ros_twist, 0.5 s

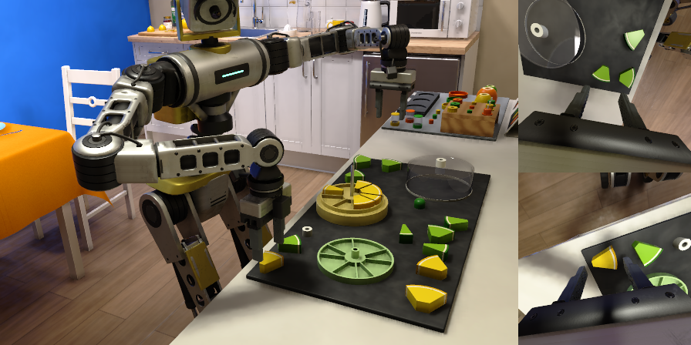R 399 -220 881, 0 0 -100, -12 99 0, 66. L 344 371 996, -1 0 -100, -98 -21 1, 53. Base. Camera 984 -874 1411, -62 68 -39, 75 66 -5

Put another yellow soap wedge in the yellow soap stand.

right_twist: {linear: {x: 0.002, y: 0.000, z: -0.027}, angular: {x: 0.00, y: 0.00, z: 0.00}}
right_gripper: {position: 0.066}
left_twist: {linear: {x: -0.001, y: 0.001, z: -0.001}, angular: {x: 0.00, y: 0.00, z: 0.00}}
left_gripper: {position: 0.053}
cmd_vel: {linear: {x: 0.000, y: 0.000}, angular: {z: 0.000}}
